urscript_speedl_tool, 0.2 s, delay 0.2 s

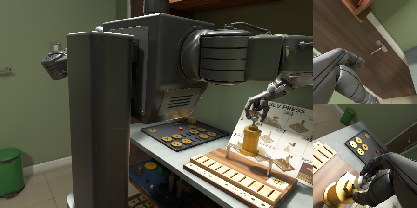R 403 228 782, 2 100 -2, -66 2 75, 33, tips 12 16 104, 20 63 106, 5 62 105, -8 34 55, -18 33 50. L -183 63 1203, 16 94 30, -44 34 -83, 81, tips 13 10 103, 18 -89 104, 3 -90 105, -11 -90 102, -24 -88 86. Base. Camera 1304, 1 24 97, 100 -6 0

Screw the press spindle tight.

speedl(in_tool([-0.001, 0.002, 0.001, 0.01, -0.01, -0.10]), a=5) # right
rq_move(150) # right
set_thumb([0.000, 0.000, 0.000]) # right
set_index([0.000, 0.000, 0.000]) # right
set_middle([0.000, 0.000, 0.000]) # right
set_ring([0.000, 0.000, 0.000]) # right
set_little([0.000, 0.000, 0.000]) # right
speedl(in_tool([-0.001, -0.001, 0.001, 0.00, 0.00, 0.00]), a=5) # left
rq_move(0) # left
set_thumb([0.000, 0.000, 0.000]) # left
set_index([0.000, 0.000, 0.000]) # left
set_middle([0.000, 0.000, 0.000]) # left
set_ring([0.000, 0.000, 0.000]) # left
set_little([0.000, 0.000, 0.000]) # left
set_base([0.000, 0.000, 0.00])
